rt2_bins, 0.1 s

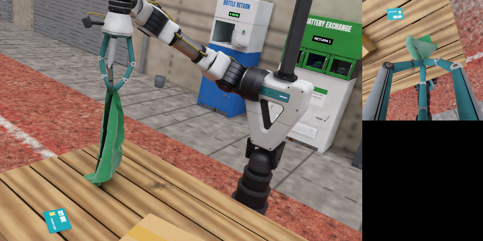R 619 -283 313, 0 1 -100, -82 -57 0, 2, tips 0 -6 200, 6 5 200, -7 5 200. Base. Camera 1228 371 589, -78 -52 -36, -60 78 17

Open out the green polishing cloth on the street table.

0 123 116 141 128 128 128 233 128 128 128 128 128 128 128 128 128 128 128 128
